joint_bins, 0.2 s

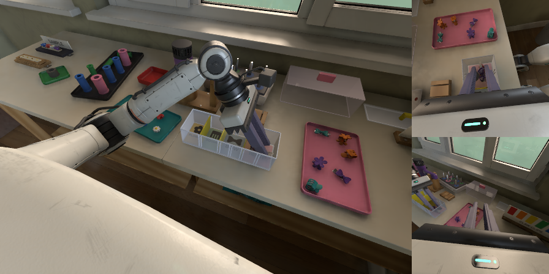R joints 88 101 -75 136 -91 34 11, 465 -273 228, 78 45 -43, 50 -87 0, 18. L joints 48 25 -42 106 73 -91 153, 449 10 38, 4 -57 -82, -100 -7 0, 25. Torso joints 212. Base. Head 25 52. Camera 138 33 424, 56 27 -78, 43 -90 0

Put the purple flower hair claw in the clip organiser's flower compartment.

128 128 128 128 128 128 128 36 140 125 133 129 136 117 137 50 128 128 128 128 128 128
